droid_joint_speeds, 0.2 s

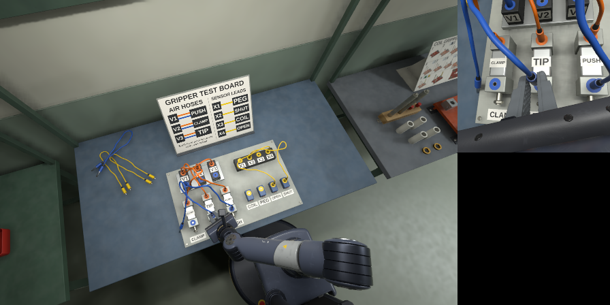R joints -62 13 118 -60 33 94, 334 290 120, 63 17 -76, 26 -96 0, 12. Torso joints 438. Base. Camera 209 301 1086, 35 -16 -92, -34 -94 3

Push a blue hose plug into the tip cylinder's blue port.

[-0.03, 0.07, 0.02, -0.19, 0.02, 0.20, 1.00, 0.000, 0.000, 0.000, 0.00]
